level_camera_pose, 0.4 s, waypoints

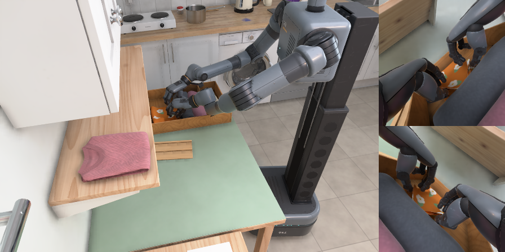R -138 836 1196, -33 92 -22, -79 -39 -47, 18, tips 17 30 124, 25 64 124, 6 64 124, -13 40 67. L -116 835 1098, -38 92 8, 91 39 -13, 17, tips 17 -30 123, 25 -64 125, 6 -64 125, -13 -40 67. Base. Camera 1699, -3 64 77, 100 5 0
R466709549467592478421461453018t500500500i500500500m500500500r500500500 L471709524462592508591539487017t500500500i500500500m500500500r500500500 B500500500

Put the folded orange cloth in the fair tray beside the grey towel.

R465706551468593479421462452017i500500501 L471706522463593508592538487018t500501501
